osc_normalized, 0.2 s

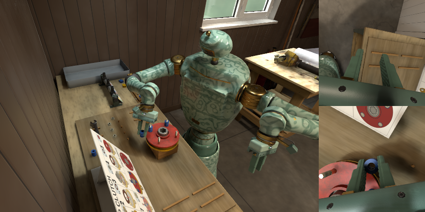R 552 -70 162, 36 15 -92, 39 -92 0, 21. L 400 413 220, 30 15 -94, 91 -35 24, 32. Base. Camera 988 414 832, -60 -52 -61, -69 72 5

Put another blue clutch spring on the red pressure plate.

[-0.232, 0.204, 0.149, -0.004, -0.007, 0.138, 0.82, 0.000, 0.000, 0.000, 0.000, 0.000, 0.000, 0.42, 0.000, 0.000, 0.000]
